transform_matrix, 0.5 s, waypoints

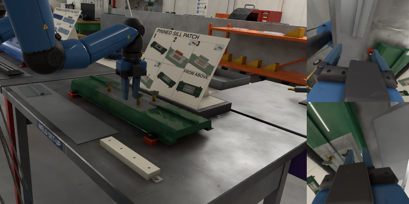R 473 -141 99, 0 0 -100, -98 17 0, 28. L 337 278 127, 0 0 -100, 100 2 0, 94. Base. Camera -79 -892 399, 62 71 -32, 76 -64 7
right matrix: -0.173 -0.985 0.003 0.473 -0.985 0.173 0.000 -0.141 0.000 -0.003 -1.000 0.099; gripper: 0.028
left matrix: -0.017 1.000 0.001 0.337 1.000 0.017 0.003 0.278 0.003 0.001 -1.000 0.127; gripper: 0.094
base: 0.000 0.000 0.000

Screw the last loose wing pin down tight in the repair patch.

right matrix: 0.092 -0.996 0.000 0.498 -0.996 -0.092 0.000 -0.123 0.000 0.000 -1.000 0.100
left matrix: -0.017 1.000 -0.002 0.337 1.000 0.017 -0.001 0.279 -0.001 -0.002 -1.000 0.127
